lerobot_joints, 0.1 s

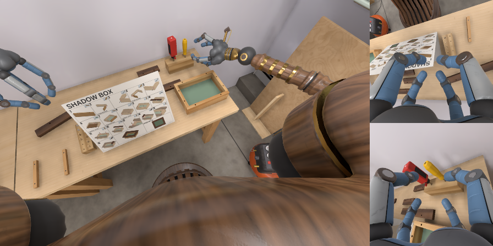R joints 79 70 -104 108 -88 13 -28, 779 -285 184, 74 59 -32, -23 -22 -95, 86, tips 0 -52 178, 53 0 179, 0 53 179, -52 0 179. L joints 78 96 -82 112 119 -100 -11, 503 399 333, -26 -23 -94, -66 75 0, 40, tips 0 30 179, 30 0 179, 0 -30 179, -30 0 179. Torso joints 324. Base. Camera 95 -16 746, 41 -11 -91, -26 -97 0
{"right_j1.pos": 78.5, "right_j2.pos": 70.1, "right_j3.pos": -104.0, "right_j4.pos": 107.6, "right_j5.pos": -88.1, "right_j6.pos": 13.0, "right_j7.pos": -28.0, "right_grip.pos": 44, "right_thumb_x.pos": 0.0, "right_thumb_y.pos": -52.4, "right_thumb_z.pos": 178.5, "right_index_x.pos": 52.6, "right_index_y.pos": 0.2, "right_index_z.pos": 178.7, "right_middle_x.pos": 0.3, "right_middle_y.pos": 53.1, "right_middle_z.pos": 178.6, "right_ring_x.pos": -52.4, "right_ring_y.pos": 0.1, "right_ring_z.pos": 178.7, "left_j1.pos": 77.9, "left_j2.pos": 96.0, "left_j3.pos": -81.5, "left_j4.pos": 112.3, "left_j5.pos": 118.6, "left_j6.pos": -99.8, "left_j7.pos": -10.7, "left_grip.pos": 21, "left_thumb_x.pos": 0.0, "left_thumb_y.pos": 30.1, "left_thumb_z.pos": 178.8, "left_index_x.pos": 29.6, "left_index_y.pos": 0.0, "left_index_z.pos": 178.8, "left_middle_x.pos": -0.3, "left_middle_y.pos": -29.6, "left_middle_z.pos": 178.6, "left_ring_x.pos": -29.6, "left_ring_y.pos": 0.1, "left_ring_z.pos": 178.9, "t1.pos": 323.9, "forward.pos": 0.0, "left.pos": 0.0, "turn_left.pos": 0.0}

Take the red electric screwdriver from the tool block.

{"right_j1.pos": 79.6, "right_j2.pos": 62.3, "right_j3.pos": -102.5, "right_j4.pos": 106.2, "right_j5.pos": -84.6, "right_j6.pos": 9.2, "right_j7.pos": -32.6, "right_grip.pos": 44, "right_thumb_x.pos": 0.0, "right_thumb_y.pos": -52.5, "right_thumb_z.pos": 178.5, "right_index_x.pos": 52.7, "right_index_y.pos": 0.2, "right_index_z.pos": 178.7, "right_middle_x.pos": 0.3, "right_middle_y.pos": 53.2, "right_middle_z.pos": 178.6, "right_ring_x.pos": -52.7, "right_ring_y.pos": 0.1, "right_ring_z.pos": 178.8, "left_j1.pos": 77.9, "left_j2.pos": 96.0, "left_j3.pos": -81.5, "left_j4.pos": 112.4, "left_j5.pos": 118.7, "left_j6.pos": -99.8, "left_j7.pos": -10.6, "left_grip.pos": 21, "left_thumb_x.pos": 0.0, "left_thumb_y.pos": 30.2, "left_thumb_z.pos": 178.9, "left_index_x.pos": 30.0, "left_index_y.pos": 0.0, "left_index_z.pos": 178.9, "left_middle_x.pos": -0.3, "left_middle_y.pos": -29.5, "left_middle_z.pos": 178.7, "left_ring_x.pos": -30.2, "left_ring_y.pos": 0.1, "left_ring_z.pos": 179.3, "t1.pos": 323.9, "forward.pos": 0.1, "left.pos": 0.0, "turn_left.pos": 0.0}
